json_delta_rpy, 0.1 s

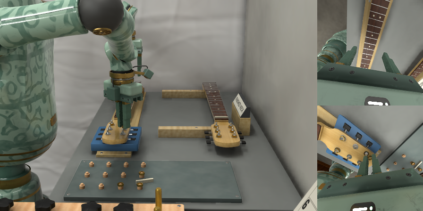R 369 -58 75, 1 -1 -100, 76 -65 1, 12. L 343 314 141, 0 1 -100, 100 0 0, 75. Base. Camera 502 -1183 469, -3 96 -29, 100 3 -1

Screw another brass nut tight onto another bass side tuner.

{"right": {"position": {"x": -1.7, "y": 14.3, "z": -2.0}, "rotation": {"roll": -0.4, "pitch": 0.0, "yaw": 3.6}, "grip": 0.00}}
